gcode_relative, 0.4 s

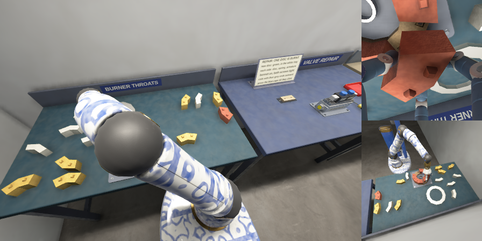R 456 339 111, 25 -1 -97, 80 56 20, 53, tips 0 -41 147, 27 15 146, -28 16 145. Base. Camera 14 135 653, 61 -14 -78, -22 -98 0

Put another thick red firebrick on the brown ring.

G91 G1 X0.2 Y0.3 Z-9.0 A0.1 B-0.6 C-2.3 S37.8
